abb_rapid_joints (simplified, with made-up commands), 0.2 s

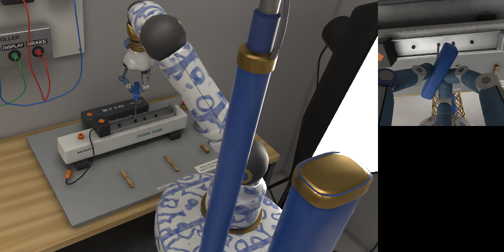R joints -48 39 -61 94 35 68 101, 534 47 1054, 1 -2 -100, -52 -85 2, 9, tips 0 -18 145, 6 8 142, -3 8 141. Torso joints 581. Base. Camera -475 548 1797, 65 -46 -61, -50 -86 11
MoveAbsJ [-48.0,38.5,-61.1,94.3,34.6,68.2,100.8], v10, fine, tool0;
g_MoveTo 8.7;
Set_thumb [0.0,-18.3,144.7];
Set_index [6.1,7.7,142.4];
Set_middle [-3.1,8.4,141.2];
Set_torso [580.7];
Set_base [0.0,0.0,0.0];

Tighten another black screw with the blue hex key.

MoveAbsJ [-44.3,34.8,-54.5,94.3,29.6,65.7,75.0], v150, fine, tool0;
g_MoveTo 36.0;
Set_thumb [0.0,18.1,118.8];
Set_index [-25.6,-14.8,105.5];
Set_middle [26.2,-15.1,106.7];
Set_base [-0.1,0.1,0.0];
